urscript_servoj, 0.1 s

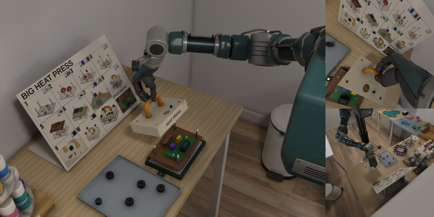R joints 46 39 -46 80 48 -82 32, 587 -235 175, -38 4 -93, 92 -9 -38, 10, tips 15 34 124, 25 59 125, 6 59 125, -10 42 56, -22 42 51. Torso joints 843. Base. Camera 72 631 1024, 35 -66 -66, -88 -47 -1
servoj([0.7996, 0.6884, -0.8077, 1.3942, 0.8320, -1.4300, 0.5607])
rq_move(229)
set_thumb([0.015, 0.034, 0.124])
set_index([0.025, 0.059, 0.125])
set_middle([0.006, 0.059, 0.125])
set_ring([-0.010, 0.042, 0.056])
set_little([-0.022, 0.042, 0.051])
set_torso([0.843])
set_base([0.000, 0.000, 0.0000])

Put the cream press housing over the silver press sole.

servoj([0.6832, 0.8151, -0.7688, 1.6590, 0.7665, -1.3497, 0.6646])
rq_move(255)
set_thumb([0.019, 0.062, 0.112])
set_index([0.021, 0.045, 0.119])
set_middle([0.006, 0.045, 0.118])
set_little([-0.021, 0.041, 0.052])
set_base([0.000, 0.000, 0.0002])
